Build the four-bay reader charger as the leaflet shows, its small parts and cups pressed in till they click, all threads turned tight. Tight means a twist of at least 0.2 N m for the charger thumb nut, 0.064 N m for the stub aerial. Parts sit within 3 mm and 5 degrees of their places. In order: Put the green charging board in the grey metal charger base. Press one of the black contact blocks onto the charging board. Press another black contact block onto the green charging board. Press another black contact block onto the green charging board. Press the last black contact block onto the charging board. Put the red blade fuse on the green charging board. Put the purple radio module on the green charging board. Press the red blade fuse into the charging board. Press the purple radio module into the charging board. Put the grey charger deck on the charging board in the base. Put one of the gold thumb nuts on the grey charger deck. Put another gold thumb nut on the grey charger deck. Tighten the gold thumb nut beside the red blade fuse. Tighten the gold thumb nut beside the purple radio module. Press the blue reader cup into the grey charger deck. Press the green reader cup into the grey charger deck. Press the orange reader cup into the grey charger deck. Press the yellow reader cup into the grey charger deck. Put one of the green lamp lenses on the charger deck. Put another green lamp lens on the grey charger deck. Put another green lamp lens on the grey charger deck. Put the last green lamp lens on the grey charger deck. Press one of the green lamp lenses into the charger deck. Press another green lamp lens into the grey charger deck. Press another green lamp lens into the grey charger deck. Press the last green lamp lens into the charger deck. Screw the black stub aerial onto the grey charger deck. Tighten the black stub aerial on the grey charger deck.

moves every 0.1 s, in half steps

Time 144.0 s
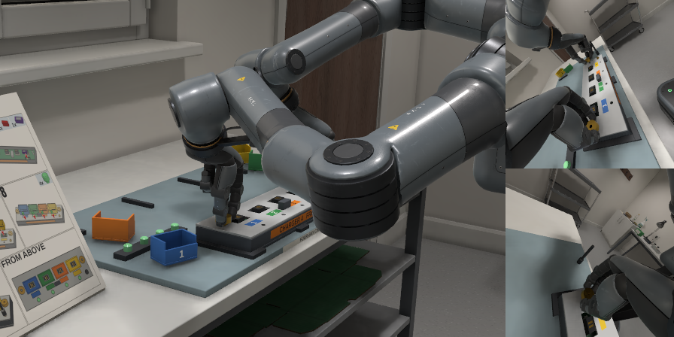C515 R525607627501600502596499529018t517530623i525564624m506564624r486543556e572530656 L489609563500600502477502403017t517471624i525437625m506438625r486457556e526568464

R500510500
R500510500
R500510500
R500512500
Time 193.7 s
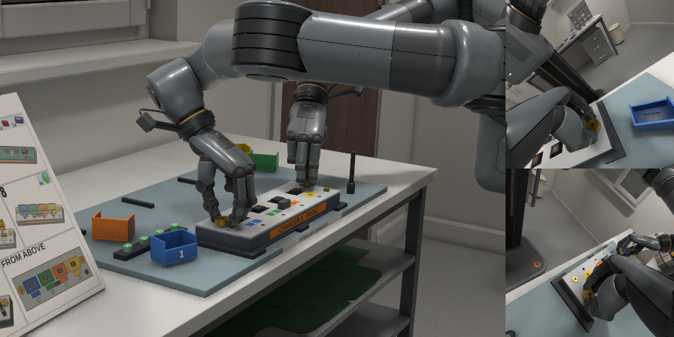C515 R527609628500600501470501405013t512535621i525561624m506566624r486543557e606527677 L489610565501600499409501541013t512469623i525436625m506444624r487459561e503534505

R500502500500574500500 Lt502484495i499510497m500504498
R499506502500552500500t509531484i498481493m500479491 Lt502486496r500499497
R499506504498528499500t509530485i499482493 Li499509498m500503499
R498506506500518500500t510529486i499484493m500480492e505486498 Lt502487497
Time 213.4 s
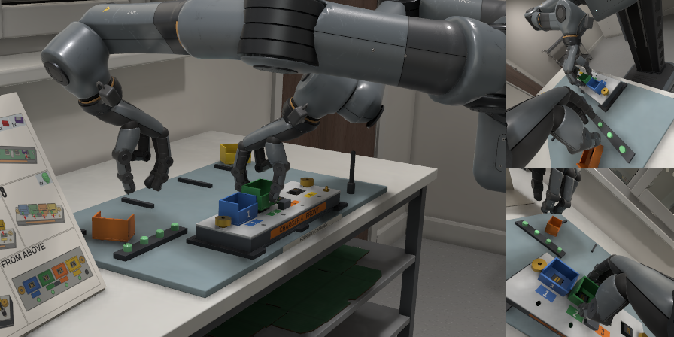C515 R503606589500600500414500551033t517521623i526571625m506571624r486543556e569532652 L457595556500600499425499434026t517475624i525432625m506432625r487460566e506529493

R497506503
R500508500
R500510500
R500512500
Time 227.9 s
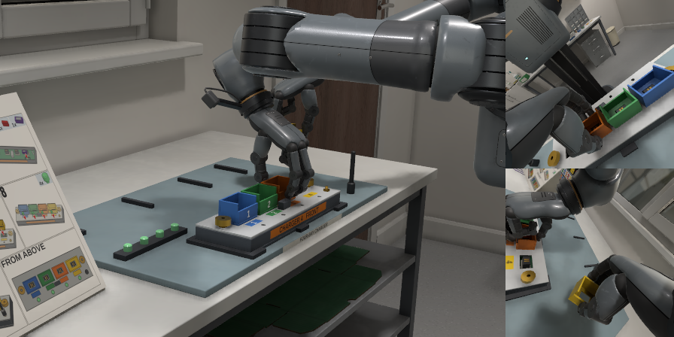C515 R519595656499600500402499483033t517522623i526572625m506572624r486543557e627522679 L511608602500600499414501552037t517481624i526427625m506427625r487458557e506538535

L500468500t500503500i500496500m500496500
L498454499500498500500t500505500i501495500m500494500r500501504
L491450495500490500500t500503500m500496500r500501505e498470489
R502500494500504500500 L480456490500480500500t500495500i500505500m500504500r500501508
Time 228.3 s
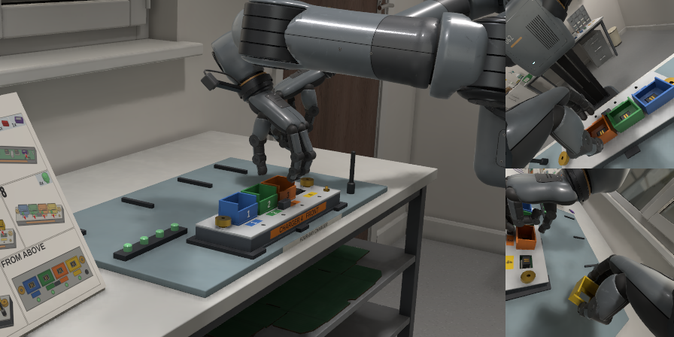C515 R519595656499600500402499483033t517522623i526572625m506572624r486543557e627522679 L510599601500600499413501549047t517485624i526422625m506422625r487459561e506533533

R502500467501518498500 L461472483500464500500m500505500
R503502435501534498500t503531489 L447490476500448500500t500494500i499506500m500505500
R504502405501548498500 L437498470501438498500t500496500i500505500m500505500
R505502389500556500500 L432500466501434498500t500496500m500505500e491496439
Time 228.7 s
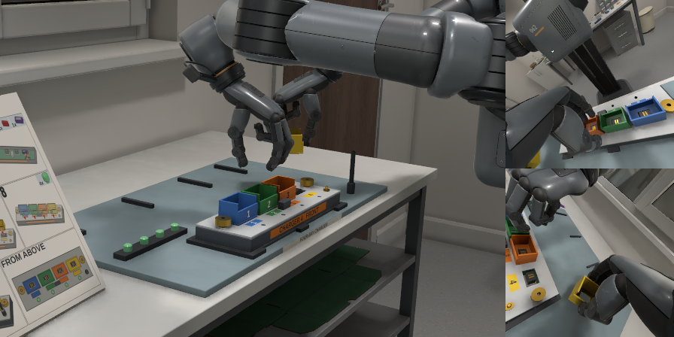C515 R519596643501600500400501506033t517522623i526572625m506572624r486543557e623524680 L500595597501600499401501515033t517478624i526430625m506428625r487460566e503532523

R505508384500560500500 L431500468500432500500t500496500e495492438
R504518393500556500500 L433500468500432500500t500493499i500504499m500503499e499490440
R503530418500544500500 L433502468502434501500t500499500i500500499m500501500
R503536446500530500500 L433500468501436503500i500499500
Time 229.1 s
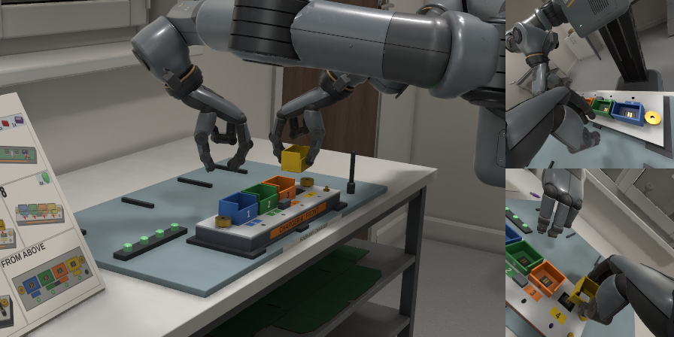C515 R520599621500600500410500544033t517522623i526572625m506572624r486543557e601530676 L484595589501600500407501464023t517473623i525434624m506433624r487459566e503530510

R504532472500516500500 L445500475500444500500m500499500
R502518490 L460498483500458500500
R500508500 L476500489499474502500
L488500493499488502500
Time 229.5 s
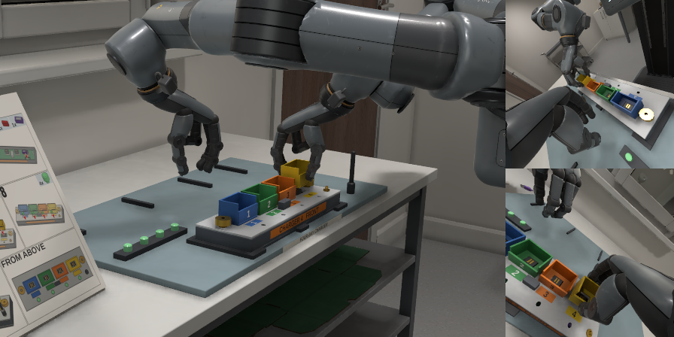C515 R520604617500600500414500550033t517522623i526572625m506572624r486543557e596534674 L475595585501600500424500435027t517475624i525432625m506432624r487459566e504530502

L494500498500496500500
hold
hold
hold
hold
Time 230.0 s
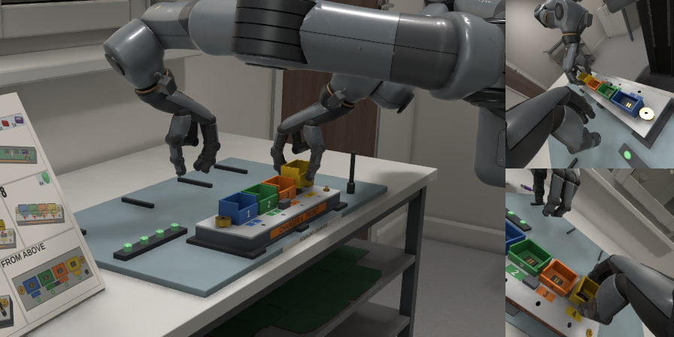C515 R520604617500600500414500550033t517522623i526572625m506572624r486543557e596534675 L474595585501600500425500434027t517475624i525432625m506432624r487459566e504530502

Rt502531490
R500500500500502500500
hold
hold
R501502498
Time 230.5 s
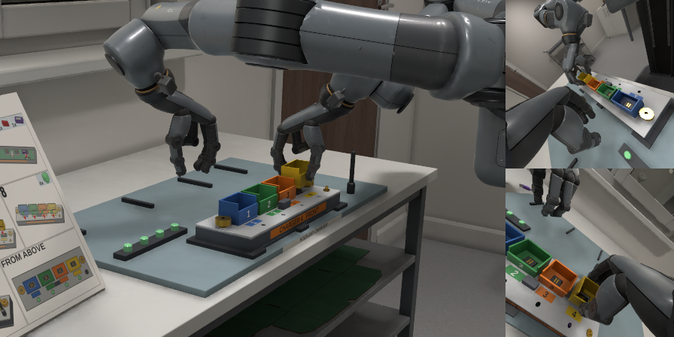C515 R520604617500600500414500551033t516522623i526571625m506572624r486543557e596534674 L474595585501600500425500434027t517475624i525432625m506432624r487459566e504530502

R500504500499500502500
R499506502
R499508502499502502500
R498508499
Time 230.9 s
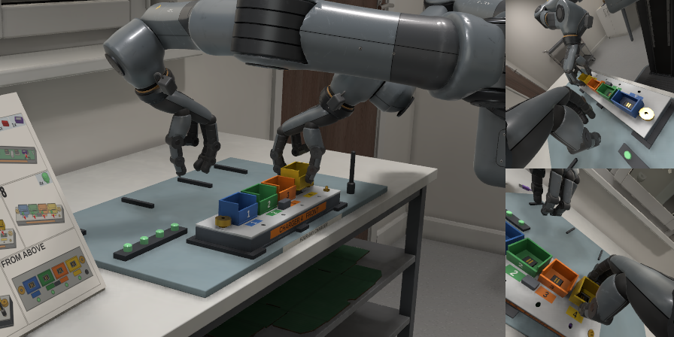C515 R520605617499600500414499552033t516522623i526571625m506572624r486543557e596535675 L474595585501600500425500434027t517475624i525432625m506432624r487459566e504530502

R498506499499502502500t505531490e495498496
R500508500
R500508500
R500510500
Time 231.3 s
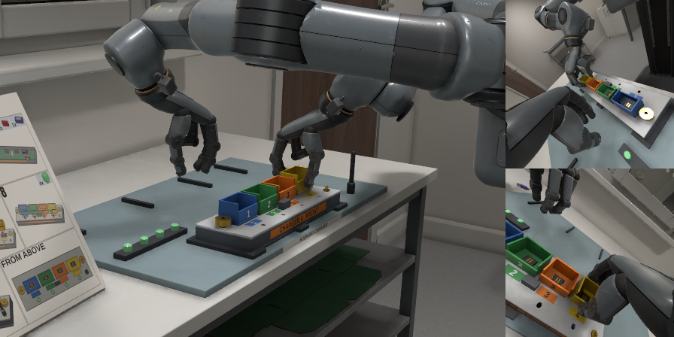C515 R520607617498600499415499552033t517522623i526571625m506572624r486543557e595535674 L474595585501600500425500434027t517475624i525432625m506432624r487459566e504530502

R500510500
R500510500
R502514501
R502518501
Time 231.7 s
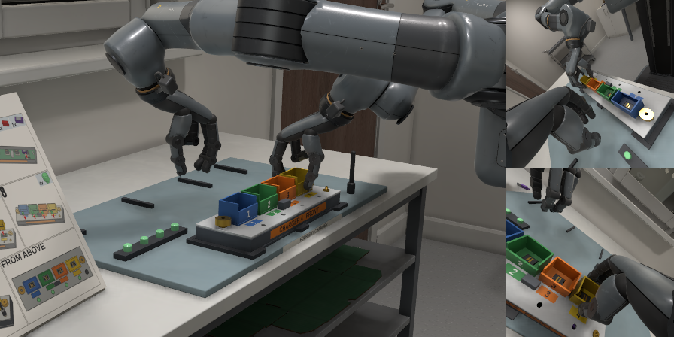C515 R520608617497600500415498552033t517522623i526571625m506572624r486543557e595536674 L474595585500600500425500434027t517475624i525432625m506432624r487459566e504530502

R502522501
R502526501
R502532501
R502534501
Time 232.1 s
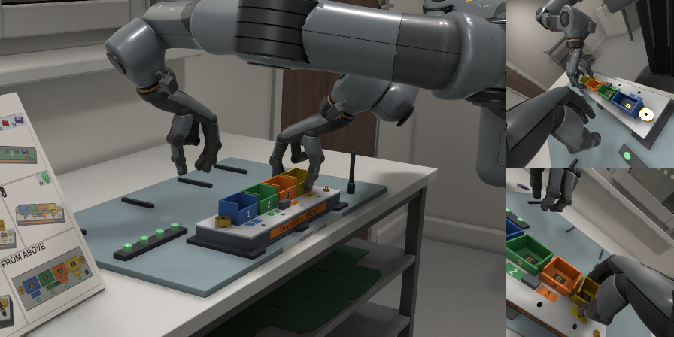C515 R519608617496600500415497552033t517522623i526571624m506571624r486543557e595537674 L475595585500600500425500434027t517475624i525432625m506432624r487459566e504530502

R502538501
R502542501t503532490m500486496
R502546501
R495502502500500500500
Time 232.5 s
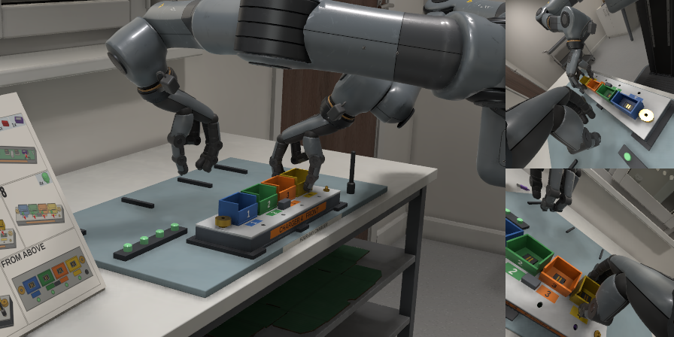C515 R519609617496600500415496552033t516522623i526571624m506571623r486543557e595538674 L475595585500600500425500434027t517475624i525432625m506432624r487459566e504530502

hold
R495506502500500500500
L500498500
hold
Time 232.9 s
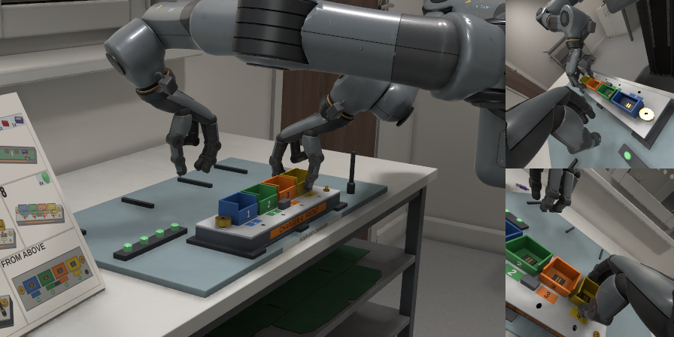C515 R519608617496600500415497553033t516521623i526570624m506570624r486543557e595537674 L474595585500600500425500434027t517475624i525432625m506432624r487459566e504530502

hold
Li500499500
Lt500508501i501491502m500508495
Lt499521502i502478502m500518481
Lt500530500i503469499m500521466
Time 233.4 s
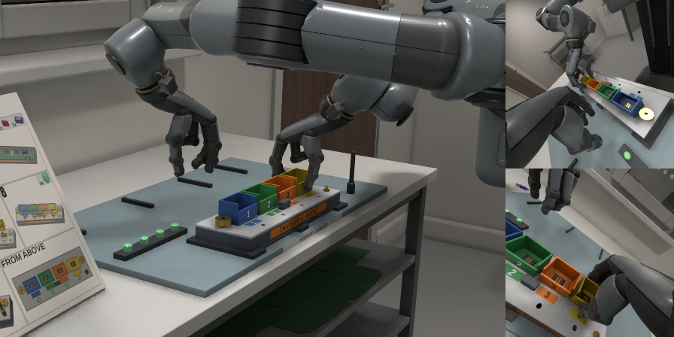C515 R519608617496600500415497553033t516521623i526570624m506570624r486543557e595537674 L474595585500600500425500434036t517484625i526421627m506442616r487459566e504530502

Lt500529497i502476498m500514461
Li502485497m500506476
Lm500502490
Lm500500495
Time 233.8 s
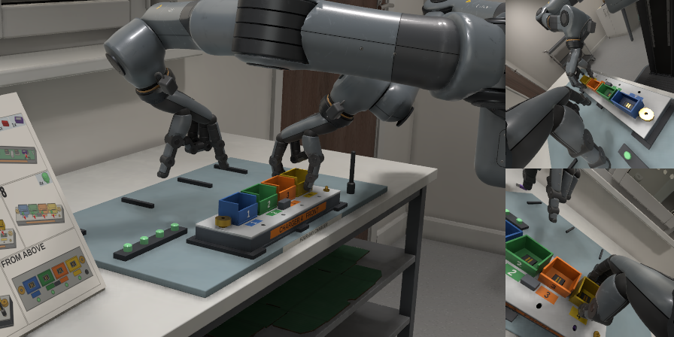C515 R519608617496600500415497553033t516521623i526570624m506570624r486543557e595537674 L474595585500600500425500434069t517512622i529395624m506456579r487459566e504530502

Lm500500496
R497504501t502519496i499491498m500492498 Lt500496501i499505501
R497500501t500502500i500499500m500499500 L498502499500502500500t500490501i499511501
R497496501t500499500i500501500m500501500 L497502497502506501500t500490501i499512501
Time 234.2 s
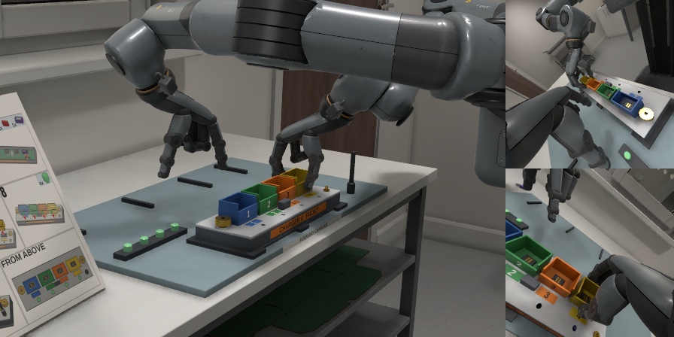C515 R519608617496600500415497553035t516520624i526570625m506571624r486543557e595537674 L474595585500600500425500434062t517508623i528401625m506456575r487459566e504530502

R498496499t500499500i500502500m500502500 L496500494504510501500t500488500i499512500
R498494499t500499500i500502500m500502500 L493500491504516500500t500487500i499512500
R500488500t500499500i500503500m500503500 L492500488506522500500t500487500i499511500
R499476502t501496499i501506500m500505500r500499503 L492500488506524500500t500486500i499512500
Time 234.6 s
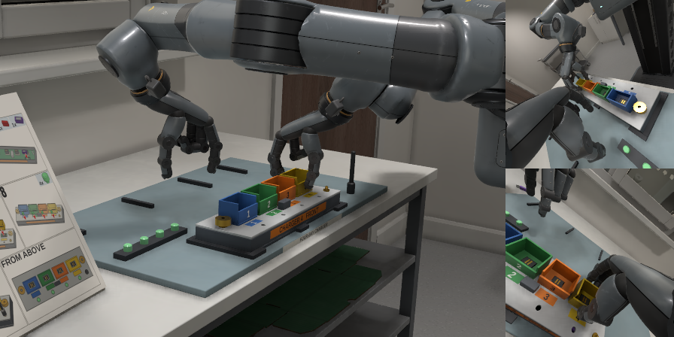C515 R519607617496600500415497552040t516517624i526573625m506573624r486543557e595537674 L473595583500600504417502444039t517492623i527417625m506456575r487459566e503532503

R500458500500498500500r500498506e506468500 L492500486506524500500t500488500i499512500
R497440501500492500500t501502500i500495500m500496500r500498509e516460504 L492500486506526500500t500491500i499512500
R492430505500480500500t500502500i500495500m500496500r500499507e529458507 L490500486506526500500t500493500i499506500
R485432511501466498500t500501501i500495500m500496501 L490502486506524500500t500493500i499506500
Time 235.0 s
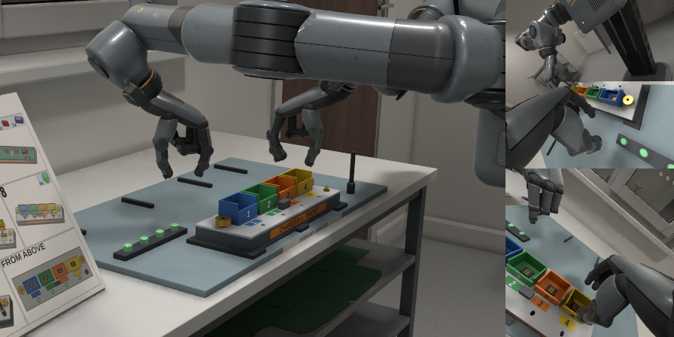C515 R518595618496600499411497546040t517516623i526572625m506573624r487540565e599529675 L471595580502600509408505461019t517479623i526430625m506456575r487459566e503534505

R476444519503448499500i500496500m500496500 L492504486507524498500t500500499i499505499m500500499
R468462522502436501500t500503500i500499500m500499500 L492512486507526498500t501490498i499515496m500500497r500500498
R466484523500430500500t501514498i500494499m500495498r500500499 L490524488507526498500t500498500i500501500m500499500r500500501
R463496525501428498500t500505500i500498500m500498500r500500501e516498504 L490532488505524498500t500498501m500500501r500500501e498514523
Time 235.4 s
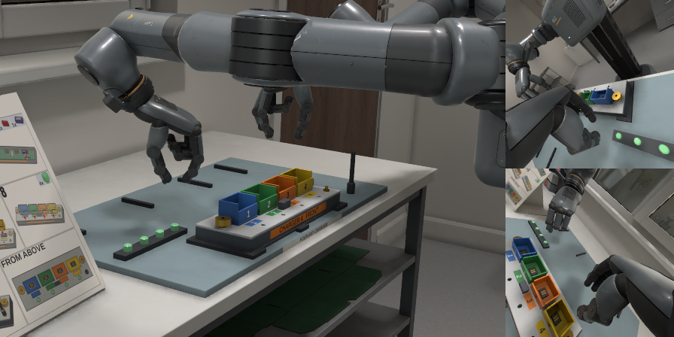C515 R512586622498600499400498502033t517520623i526569625m506570624r487540566e608524677 L469598577505599514402508480007t517472622i525441623m506456574r487460566e502537509

R460500526500428500500t500504500r500500501e498482495 L492534488505520498500t500495499i500503499m500500501r500500501
R463500525502428501500t500504500i500498500m500498500r500499500e486482492 L493534491504516500500t500500501i500498500
R464496523504430501500t501518496i499491498m500492498r500500497e471498491 L496534494502510501500i500497501
R464498521502432501500t500501500i500501500m500501500r500500499e460528493 L499532497500506500500
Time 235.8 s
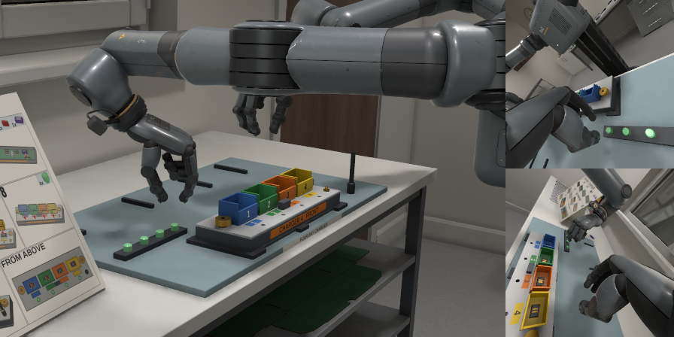C515 R503586628499600500413499451018t517530622i525564624m506565624r487540566e605522676 L468605575508598516401509492010t517472624i525436624m506456575r487460567e502541513

R464500523502430501500m500503501r500500501e448552491 L498530499t500501500
R466502523502428501500e436552482 L500526500
R464500523502426501500e428540469 L500518500
R464498521502430501500e422530458 L500510500
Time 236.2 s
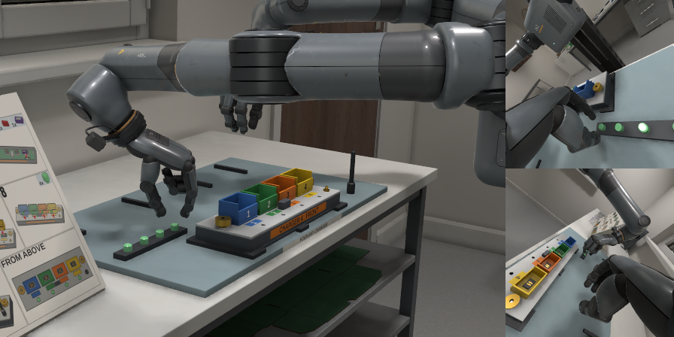C515 R495586633499600500451499413025t517526623i525568625m506568624r487540567e591532672 L468611575508598516401509493011t517473624i525435625m506456575r487460567e502543514

R470498517502440501500
R477500515502454501500
R488500510502472501500
R493498506500486500500
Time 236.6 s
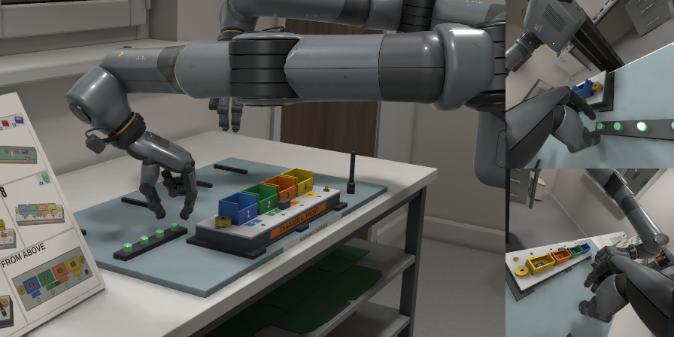C515 R490586635499600500484500401026t517526623i525568625m506568624r487540567e579536664 L468612575508598516401509493011t517473624i525435625m506456575r487460567e502544515

R499498504
hold
hold
hold
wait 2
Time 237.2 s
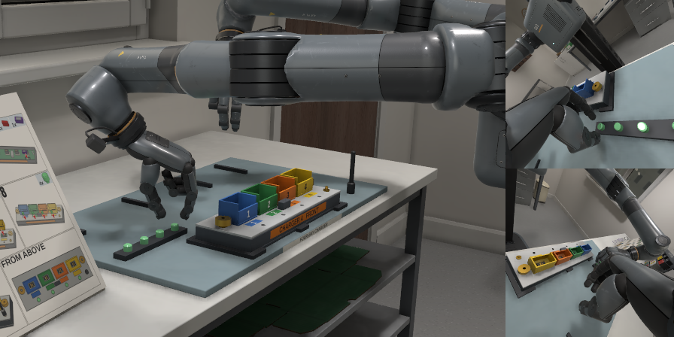C515 R490586636499600500486499401026t517526623i525568625m506568624r487540567e578536663 L468611575508598516401509493011t517473624i525435625m506456575r487460567e502544515

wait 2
L501502496
L503508497
L503516497
L503520499t500497500i500503500
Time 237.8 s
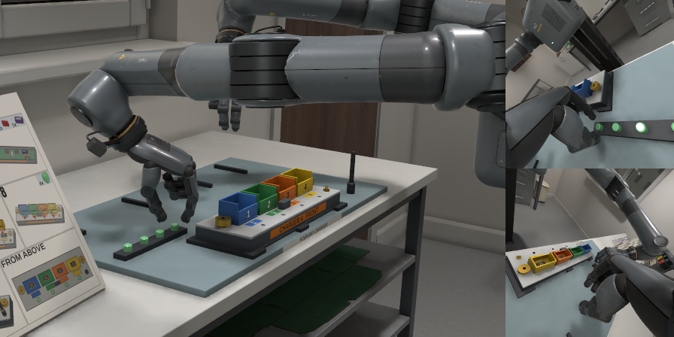C515 R490586636499600500486499401026t517526623i525568625m506568624r487540567e578536663 L468613575508598516401509493011t517473624i525435625m506456575r487460567e502545514

L501518498t500494500i500506500
L500512500
Lt500495500i500506500
Lt500495500i500506500
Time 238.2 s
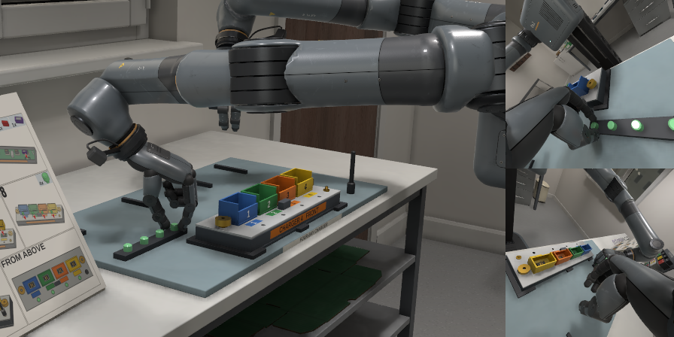C515 R490586636499600500486499401026t517526623i525568625m506568624r487540567e578536663 L468616574508598516401509493003t517467624i525440625m506456575r487460567e503546515

L500500500t500495500i500501500
R499500502 Lt500498499i500505498
Lt501494498i500509497m500500499r500500498
Lt501491496i499513495m500500497r500500497
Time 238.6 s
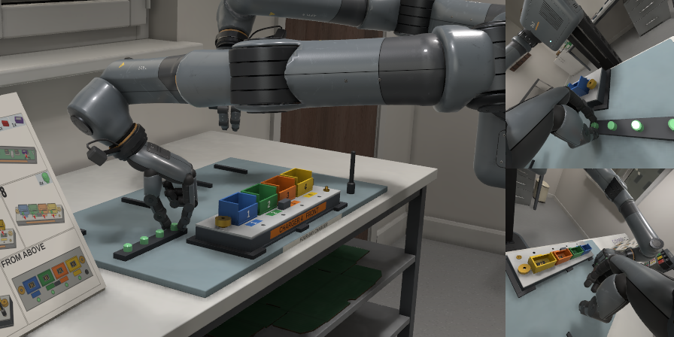C515 R490586636499600500486499401026t517526623i525568625m506568624r487540567e578536663 L468616574508598516401509493001t517466624i525441625m506456574r487459566e503546515

L500500500t501490497r500500497
L500494500t502490497i499513495m500500497r500500497
L500486500502498501500i499512496m500500497r500500497
L504464500502494501500t503489497m500500497r500500497
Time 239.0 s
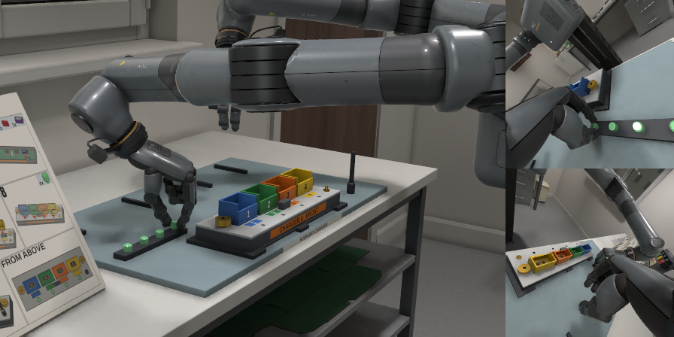C515 R490586636499600500486499401026t517526623i525568625m506568624r487540567e578536663 L468615574508598516401509493000t516466623i524443625m506456570r487459562e503545513

L512442496500488500500m500500497r500500497e498464459
L528432493500472500500e503452430
L545430489500454500500m500500497r500499497
R501500498502500501500 L561446485501440498500
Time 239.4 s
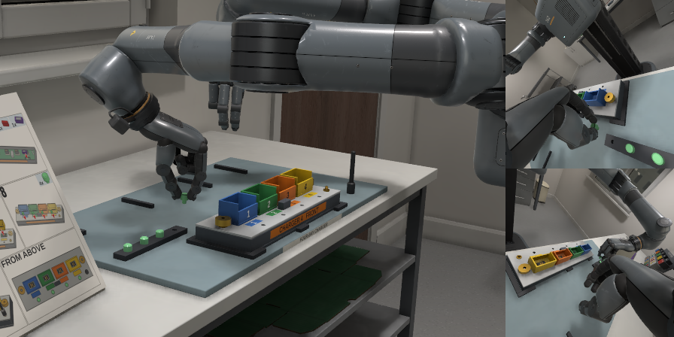C515 R490586636499600500486499401026t517526623i525568625m506568624r487540567e578536663 L474601573503598517404508472000t515466623i524443625m506456567r487459559e504536498

L570464484501430498500m500500497
L574482485501426498500r500499499e556454386
R502498501 L576496486501426498500e563454402
L573502487501426498500
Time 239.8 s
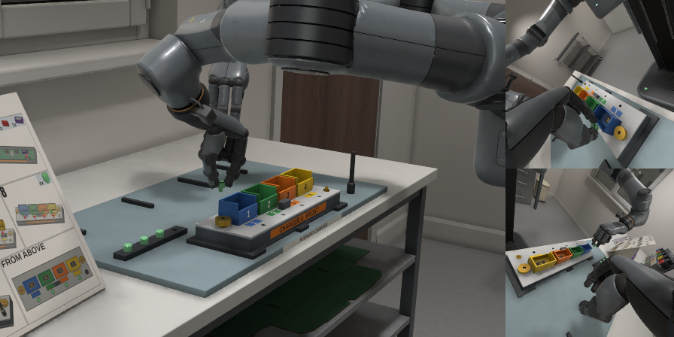C515 R490586636499600500486500401026t517526623i525568625m506568624r487540567e578536663 L489596570494598516433508427000t515466623i524443625m506456564r487458557e515526474

L570506486501430498500
L560516488501440498500
L550528493503452499500
L533538497503470499500
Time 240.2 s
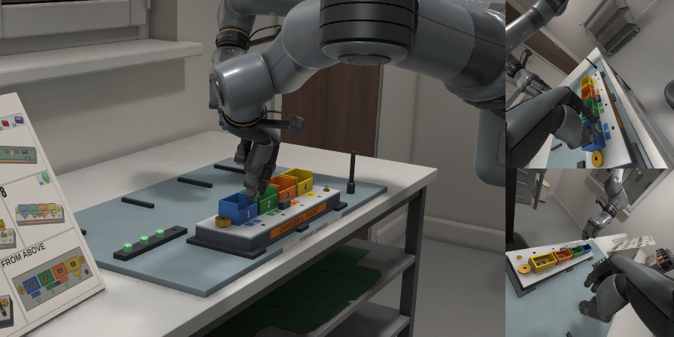C515 R490586636499600500486500401026t517526623i525568625m506568624r487540567e578536663 L501600567487598512472508404000t515466623i524443625m506456564r486458557e527522461

L515542499501486498500
L504532500t504489497m500499499
L500518500
L500508500
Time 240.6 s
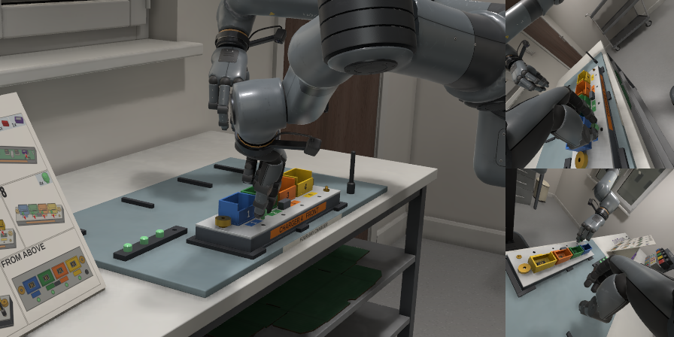C515 R490586636499600500486500401026t517526623i525568625m506568624r487540567e578536663 L503606567487598512478509403000t516466623i524443625m506455563r486458557e526524461

hold
hold
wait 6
L500502500
L502504501
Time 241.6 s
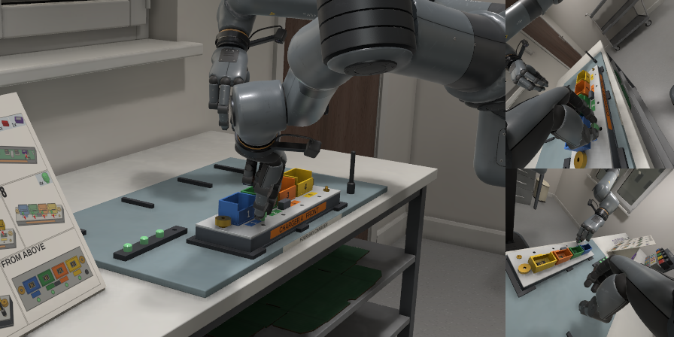C515 R490586636499600500486500401026t517526623i525568625m506568624r487540567e578536663 L503607567487598512478509403000t516466623i524443625m506455563r486458557e526524461

L502508501
L502510501
L500510500
L500510500
